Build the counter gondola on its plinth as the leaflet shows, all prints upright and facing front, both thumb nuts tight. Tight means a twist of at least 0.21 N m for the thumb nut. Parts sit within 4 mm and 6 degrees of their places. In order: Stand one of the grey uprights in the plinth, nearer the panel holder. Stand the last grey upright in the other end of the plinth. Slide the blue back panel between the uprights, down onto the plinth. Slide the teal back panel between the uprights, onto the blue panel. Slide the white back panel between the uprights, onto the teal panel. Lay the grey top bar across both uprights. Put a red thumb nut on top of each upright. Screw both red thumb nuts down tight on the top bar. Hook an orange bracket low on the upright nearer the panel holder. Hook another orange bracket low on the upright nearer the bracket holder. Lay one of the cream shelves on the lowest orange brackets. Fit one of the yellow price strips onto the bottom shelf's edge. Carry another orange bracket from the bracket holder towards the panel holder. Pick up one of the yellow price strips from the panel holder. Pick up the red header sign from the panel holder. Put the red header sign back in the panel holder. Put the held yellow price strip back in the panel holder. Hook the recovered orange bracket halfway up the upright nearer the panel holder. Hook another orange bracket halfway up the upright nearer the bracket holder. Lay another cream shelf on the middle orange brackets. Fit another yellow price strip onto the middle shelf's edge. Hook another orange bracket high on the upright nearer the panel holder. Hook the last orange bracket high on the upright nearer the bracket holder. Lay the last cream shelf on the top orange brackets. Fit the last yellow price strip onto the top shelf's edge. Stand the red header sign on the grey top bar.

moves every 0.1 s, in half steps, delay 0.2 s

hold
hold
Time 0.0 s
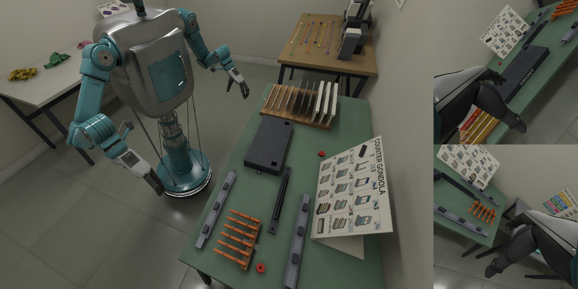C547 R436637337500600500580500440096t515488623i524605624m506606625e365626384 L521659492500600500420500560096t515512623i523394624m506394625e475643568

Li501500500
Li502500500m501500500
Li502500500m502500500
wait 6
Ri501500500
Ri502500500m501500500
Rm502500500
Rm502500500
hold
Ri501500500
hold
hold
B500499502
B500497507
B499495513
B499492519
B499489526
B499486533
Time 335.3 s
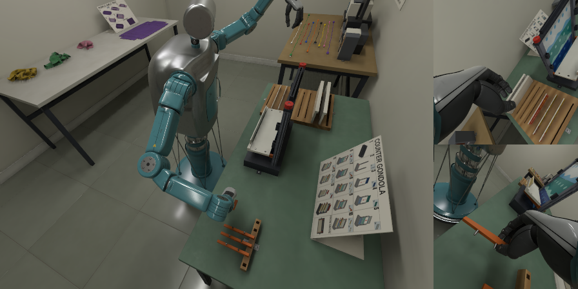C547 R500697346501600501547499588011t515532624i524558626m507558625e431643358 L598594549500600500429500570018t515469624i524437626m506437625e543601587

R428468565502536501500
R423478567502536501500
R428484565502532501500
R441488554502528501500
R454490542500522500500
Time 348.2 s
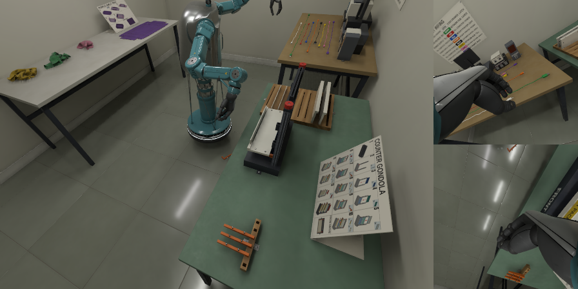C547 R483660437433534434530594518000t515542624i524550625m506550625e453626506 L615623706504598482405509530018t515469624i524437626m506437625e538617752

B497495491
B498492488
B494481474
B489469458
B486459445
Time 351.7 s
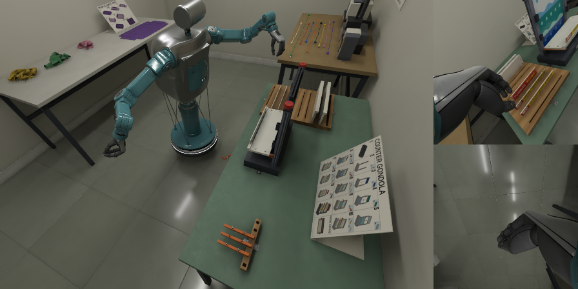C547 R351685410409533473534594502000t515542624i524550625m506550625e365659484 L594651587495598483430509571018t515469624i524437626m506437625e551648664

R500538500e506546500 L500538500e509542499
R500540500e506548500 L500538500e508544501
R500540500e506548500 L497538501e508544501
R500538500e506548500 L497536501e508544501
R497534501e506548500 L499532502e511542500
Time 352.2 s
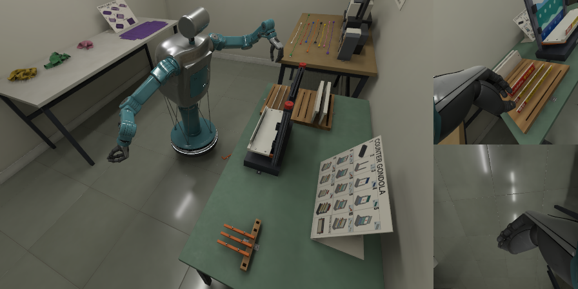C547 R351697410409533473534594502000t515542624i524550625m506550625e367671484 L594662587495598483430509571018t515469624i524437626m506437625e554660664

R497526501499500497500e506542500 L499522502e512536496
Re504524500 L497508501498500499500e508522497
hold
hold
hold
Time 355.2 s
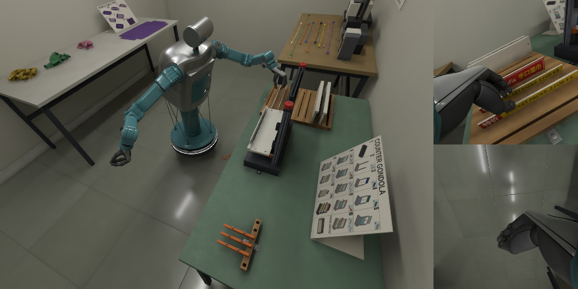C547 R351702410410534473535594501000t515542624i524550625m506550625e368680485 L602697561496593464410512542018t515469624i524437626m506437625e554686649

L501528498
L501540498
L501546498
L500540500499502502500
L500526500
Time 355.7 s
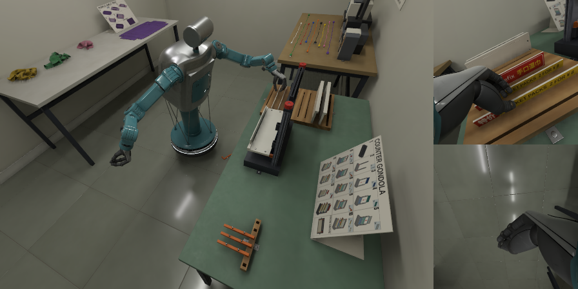C547 R351702410410534473535594501000t515542624i524550625m506550625e368680485 L602706561496593464410512542018t515469624i524437626m506437625e552689650

hold
L500504500
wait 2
Lt500496500i500503500m500503500
Rt500497500i500504500m500504500 Lt500494500i500506500m500505500
Rt500487501i501512501m500513501 Lm500505500
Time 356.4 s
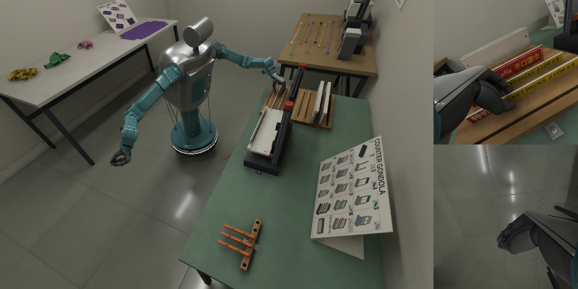C547 R351702410410534473535594501000t515542624i524550625m506550625e368680485 L602708561495593464410512543017t515469625i524437626m506437625e551690651

Rt500483501i502519501m500517501 Lt500495500i500506500m500505500
Rt500483500i500517500m500518500 Lt500495500i500506500m500505500
Ri499511499 Lt500495500i500506500m500505500
Lt501500500i500502500m500505500
Lt501496498i499504498m500501499
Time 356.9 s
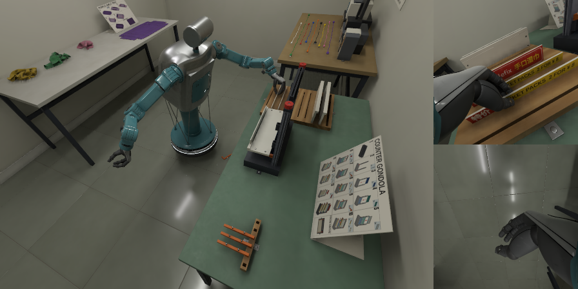C547 R351702410410534473535594501032t515523624i524570626m506571625e368680485 L602708561495593464410512543002t515462625i524445626m506445626e551690651

Ri500501500 Lt501490497i499505498m500503498
Lt501485495i498507497m499504497
Lt501485495i498508497m499505497
R505502504497498503500 Lm499506497
R512504509493494506500 L500498500
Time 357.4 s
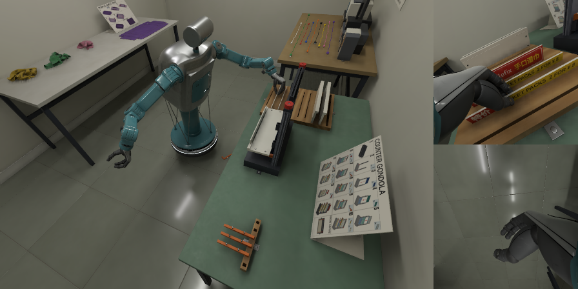C547 R351702410410534473535594501036t515521624i524572625m506572625e368680485 L602708561495593464410511543000t515461625i524446626m506446625e551690651

R521508517490486509500 L503492499501500503500
R532510523484480513500 L503482499503500508500
R539514528481476516500 L503472499506500513500
R544514530478474517500 L503458499507500515500
R545512532478474517500 L503436499506502511500
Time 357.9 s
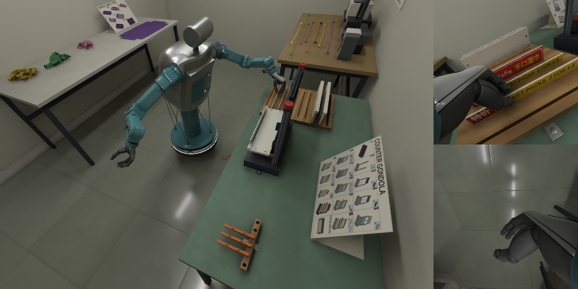C547 R357703414411523460527596495036t515521624i524572625m506572625e365686494 L602706561491594466410507543000t515461624i524446626m506446625e554688648

R545512532478474517500 L500414500504506506500
R545512532478474517500 L498402499501512503500
R548512531476474517500 L497402501500518500500
R548510531476474517500 L497416501500518500500
R550510532478474519500 L497434501499516502500
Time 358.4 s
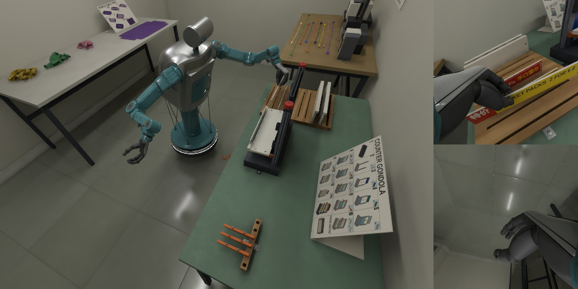C547 R371706423424496435513597478036t515521624i524572625m506573625e360690509 L602683561482594470414499550000t515461624i524446626m506446625e560678641

R552508533478474519500 L497456501499512502500
R552506533476474519500 L498472499500508500500
R554506533476474519500 L500486500
R556504534476476519500
R556502534476476519500
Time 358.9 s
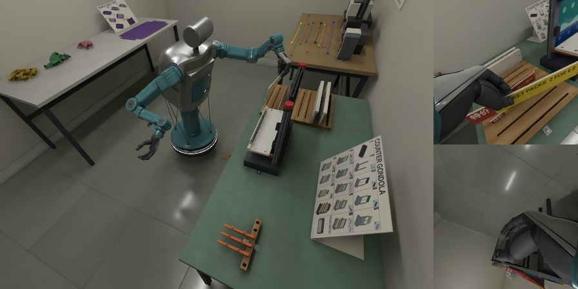C547 R384707430442471424506592461036t515521624i524572625m506573625e357690518 L601672561479594472419499558000t515461624i524446626m506446625e563672638

R556502532476476519500
R558502533475476520500
R561500532475476520500
R563498532475476520500
R564496533475476520500
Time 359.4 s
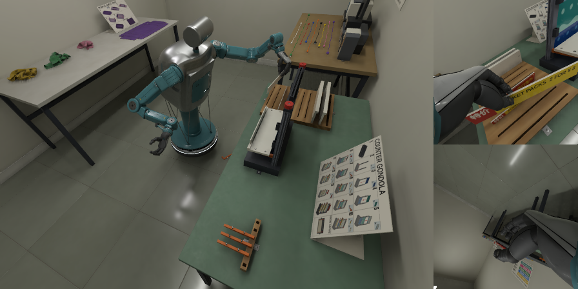C547 R400706440466446423502581442036t515521624i524572625m506573625e359693520 L601672561479594472419499558000t515461624i524446626m506446625e563672638

R564496533476476519500
R564496533475476520500
R568494535475476520500
R571492533475476520500
R571490533473476520500e519516479
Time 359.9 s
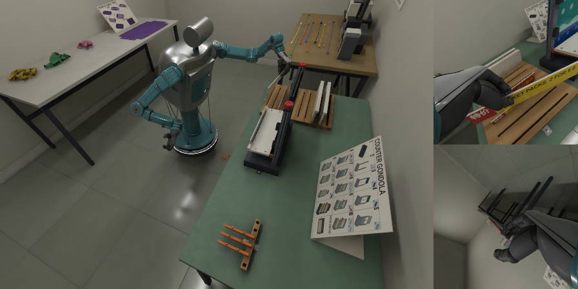C547 R420704451496424435504565424036t515521624i524572625m506573625e362697518 L601672561479594472419499558000t515461624i524446626m506446625e563672638

R571490533473478520500e518514475
R573490532475478520500
R570490531478478519500
R543492521484486513500
hold
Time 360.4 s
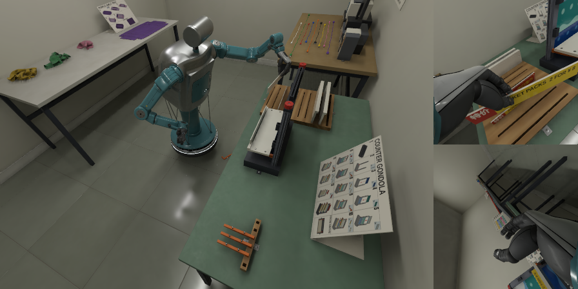C547 R439702460520413454510548413036t515521624i524572625m506573625e368702513 L601672561479594472419499558000t515461624i524446626m506446625e562671638

R502500501
hold
R506500502499498502500
R532494512490492509500
R563488526479484516500
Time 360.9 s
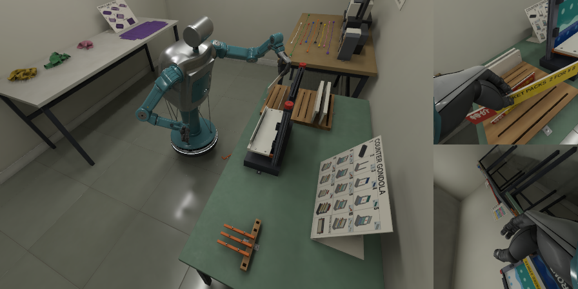C547 R444701462527412461512544411036t515521624i524572625m506573625e368702513 L601672561479594472419499558000t515461624i524446626m506446625e562671638

R578484532476478519500
R581484535475478520500
R583482534474478522500
R585482535474478522500
R585482535474478522500
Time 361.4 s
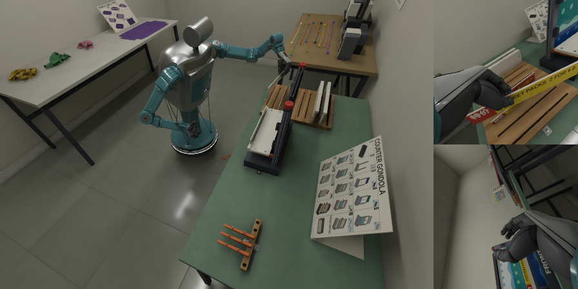C547 R463697472545412485522528406036t515521624i524572625m506573625e375706507 L601672561479594472419499558000t515461624i524446626m506446625e562671638

R586480533474478524500
R588480533474478524500
R590480534476478523500 Lt501486495i498508497m500505498
R592478533476480523500
R592478533476480525500e543504461
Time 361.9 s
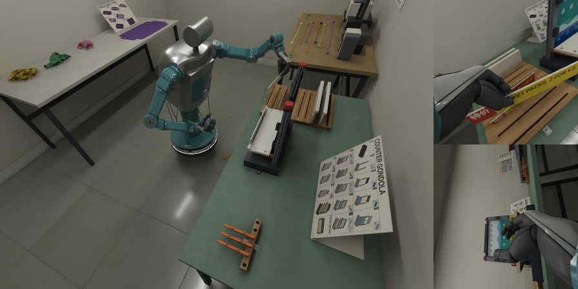C547 R487692482561422515537511408036t515521624i524572625m506573625e383709500 L601672561479594472419499558000t515461624i524446626m506446625e562671638

R594476534476478525500e545504461
R594476534476478525500e551506468
R596476534476480525500
R597476533476480525500
R597476531475480527500
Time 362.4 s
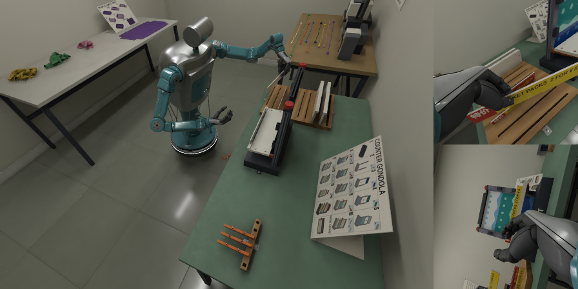C547 R512687493570443543552500415036t515521624i524572625m506573625e397711492 L601672561479594472419499558000t514461624i524446626m506446625e562671638

R599476533475480527500
R599474533477480527500
R599474531477480526500 L500500500
R599476531477480526500
R602476530477482527500
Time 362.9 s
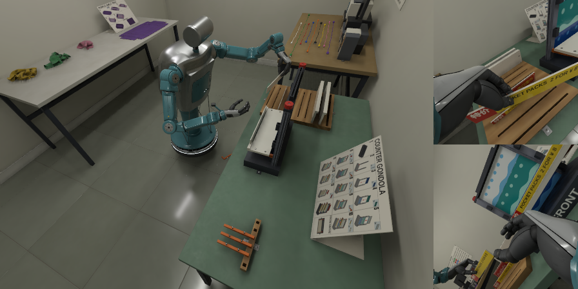C547 R539681504569471566568495427036t515521624i524572625m506573625e420716491 L601672561479594472419499558000t514461624i524446626m506446625e562671638

R598476529479482526500
R592478529480484524500
R579482524483486521500
R561486519487488518500
R542490514491492512500
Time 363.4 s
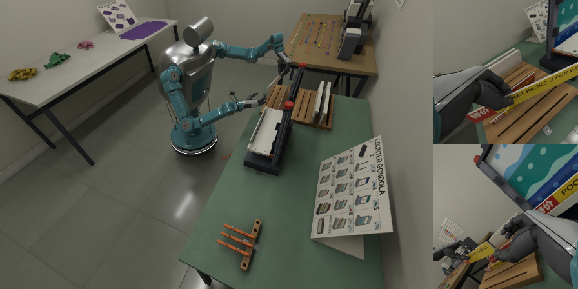C547 R563677512561500580580498439036t515521624i524572625m506573625e448708489 L601672561479594472419499558000t514461624i524446626m506446625e562671638

R525492507495496507500
R511496504
R504498500499500502500
hold
hold
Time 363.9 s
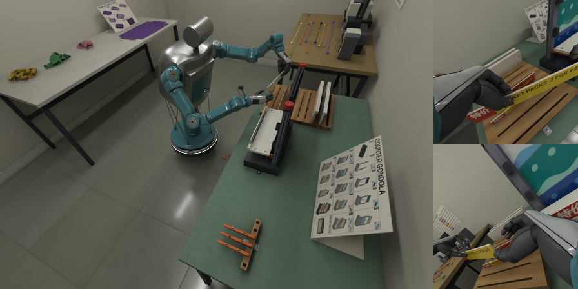C547 R569675514557507582582500443036t515521624i524572625m506573625e455703488 L601672561479594472419499558000t514461624i524446626m506446625e562671638

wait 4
R502500501
hold
hold
hold
R498504506504502500500
R495506513506506500500
R496508522511508500500
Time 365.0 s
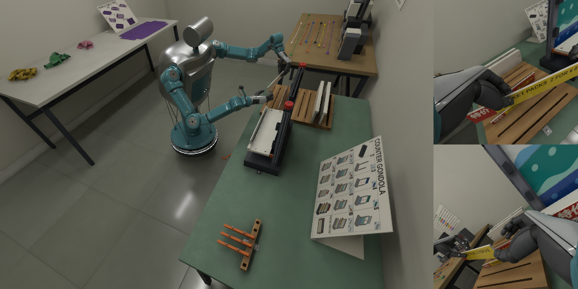C547 R569676515557506582582501442036t515521624i524572625m506573625e455704488 L601672561479594472419499558000t514461624i524446626m506446625e562671638

R500508528511506498500e498522527
R511506534507504498500e508508518
R524502537e522500521
R530500539e530500528
R532500540
